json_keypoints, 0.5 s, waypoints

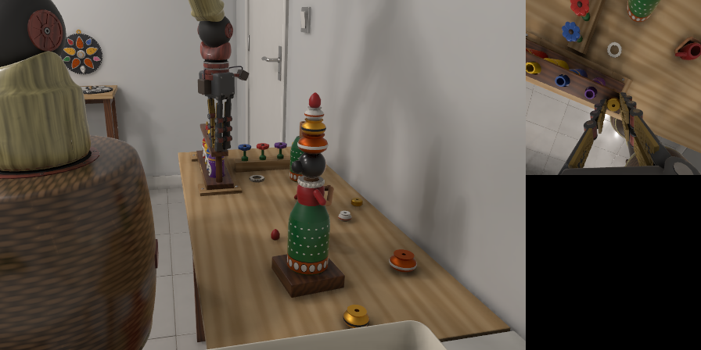R 359 425 136, 0 0 -100, 47 -88 0, 26. Camera 238 -721 450, 19 92 -34, 98 -20 1
{"arm": {"points": [358.4, 424.9, 256.0, 347.7, 445.7, 136.1, 369.3, 404.8, 136.0]}}

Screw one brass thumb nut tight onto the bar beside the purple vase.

{"arm": {"points": [358.3, 424.5, 255.1, 364.5, 432.6, 135.1, 352.3, 416.3, 135.1]}}
